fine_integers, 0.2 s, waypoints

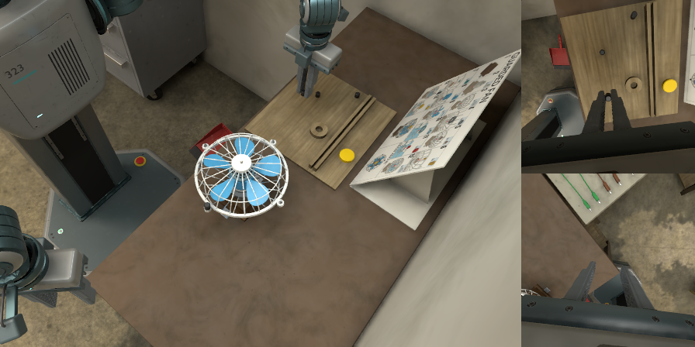R 510 -269 239, 0 0 -100, -72 -70 0, 51. L 492 437 116, 0 0 -100, 100 0 0, 13. Base. Camera 841 -210 952, -29 40 -87, 78 63 3
51042,-26884,23882,-28948,12204,-3,5142,49236,43693,11646,-22161,-22216,11,1281,0,0,0

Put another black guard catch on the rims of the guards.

51051,-26900,23873,-28940,12199,-1,5142,50713,36535,14039,-22265,-22123,28,0,12,3,-3
